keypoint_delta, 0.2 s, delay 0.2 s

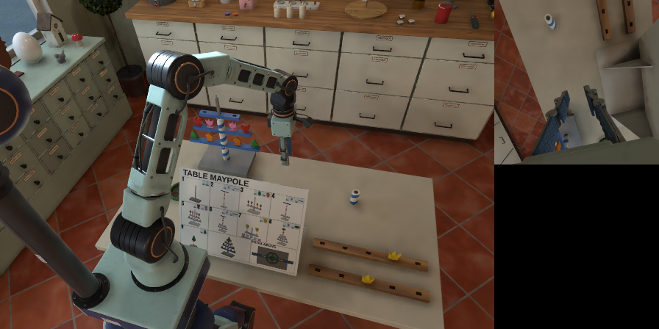R 70 826 816, 5 100 -2, -28 0 -96, 37. Base. Camera 1065, -6 72 69, 100 8 0

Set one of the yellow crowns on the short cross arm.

R569533426484500500486501508
